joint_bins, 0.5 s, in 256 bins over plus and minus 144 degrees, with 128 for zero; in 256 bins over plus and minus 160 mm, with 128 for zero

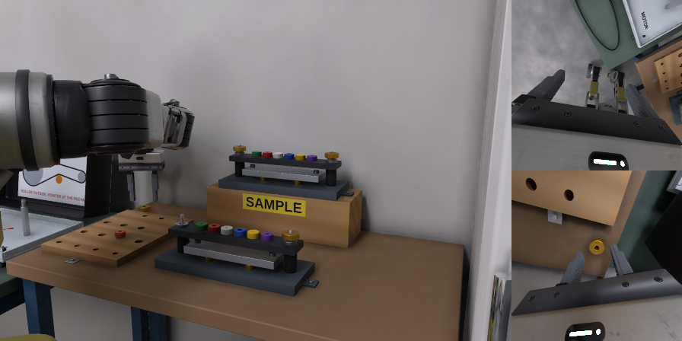R joints 79 28 -73 39 -106 90 -152, 605 -322 26, 0 0 -100, 32 95 0, 48. L joints 121 46 -94 112 -63 99 -113, 367 168 244, 0 0 -100, 0 -100 0, 110. Torso joints 399. Base. Camera -610 -180 347, 92 -35 -21, -35 -94 0

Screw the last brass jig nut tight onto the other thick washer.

127 127 128 127 128 126 128 111 128 128 128 128 128 128 128 255 128 128 128 128
